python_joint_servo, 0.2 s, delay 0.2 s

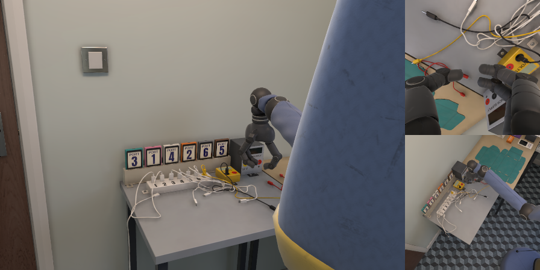R joints 22 13 30 78 -19 -104 -25, 745 -650 90, -3 -7 -100, 98 19 -4, 29, tips 0 -30 159, 15 21 160, -15 22 160. Torso joints 937. Base. Camera 47 349 602, 67 -67 -31, -69 -72 4
arm.servo_j([0.385, 0.231, 0.524, 1.369, -0.329, -1.808, -0.441])
arm.gripper.move(0.029)
arm.move_thumb(0.000, -0.030, 0.159)
arm.move_index(0.015, 0.021, 0.160)
arm.move_middle(-0.015, 0.022, 0.160)
torso.move(0.937)
base.move(0.000, 0.000, 0.000)

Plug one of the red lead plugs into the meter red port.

arm.servo_j([0.482, 0.256, 0.701, 1.224, -0.671, -1.794, -0.989])
arm.gripper.move(0.019)
arm.move_thumb(0.000, -0.022, 0.159)
arm.move_middle(-0.015, 0.019, 0.160)
